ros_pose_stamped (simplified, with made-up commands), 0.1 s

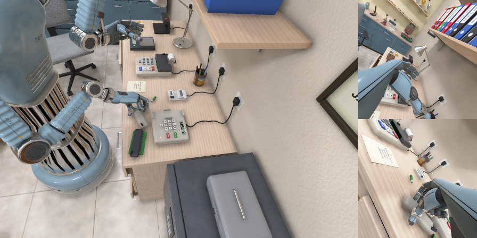R 450 48 26, 14 -22 -96, 84 55 0, 54, tips 16 54 128, 25 124 128, 7 124 127, -9 63 71, -21 61 63. L 447 237 331, 97 12 -23, 16 -97 16, 108, tips 16 -23 126, 25 -155 127, 7 -155 127, -11 -156 122, -28 -156 103. Camera 622 -536 759, 5 61 -79, 99 7 11
right_pose: {position: {x: 0.4497, y: 0.0482, z: 0.0262}, orientation: {x: 0.470, y: 0.873, z: -0.064, w: 0.117}}
right_gripper: {position: 0.0535}
right_thumb: {thumb_x: 0.0163, thumb_y: 0.0539, thumb_z: 0.1281}
right_index: {index_x: 0.0252, index_y: 0.1238, index_z: 0.1277}
right_middle: {middle_x: 0.0069, middle_y: 0.1240, middle_z: 0.1274}
right_ring: {ring_x: -0.0092, ring_y: 0.0633, ring_z: 0.0714}
right_little: {little_x: -0.0206, little_y: 0.0606, little_z: 0.0629}
left_pose: {position: {x: 0.4469, y: 0.2366, z: 0.3307}, orientation: {x: 0.775, y: 0.113, z: 0.622, w: 0.012}}
left_gripper: {position: 0.1080}
left_thumb: {thumb_x: 0.0161, thumb_y: -0.0229, thumb_z: 0.1263}
left_index: {index_x: 0.0249, index_y: -0.1553, index_z: 0.1273}
left_middle: {middle_x: 0.0065, middle_y: -0.1551, middle_z: 0.1273}
left_ring: {ring_x: -0.0114, ring_y: -0.1558, ring_z: 0.1224}
left_little: {little_x: -0.0280, little_y: -0.1557, little_z: 0.1031}

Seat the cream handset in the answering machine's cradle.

right_pose: {position: {x: 0.4500, y: 0.0482, z: 0.0250}, orientation: {x: 0.470, y: 0.873, z: -0.064, w: 0.117}}
right_gripper: {position: 0.0510}
right_thumb: {thumb_x: 0.0162, thumb_y: 0.0549, thumb_z: 0.1281}
right_index: {index_x: 0.0252, index_y: 0.1230, index_z: 0.1276}
right_middle: {middle_x: 0.0070, middle_y: 0.1224, middle_z: 0.1274}
right_ring: {ring_x: -0.0102, ring_y: 0.0633, ring_z: 0.0714}
right_little: {little_x: -0.0201, little_y: 0.0608, little_z: 0.0624}
left_pose: {position: {x: 0.4468, y: 0.2367, z: 0.3307}, orientation: {x: 0.775, y: 0.113, z: 0.622, w: 0.012}}
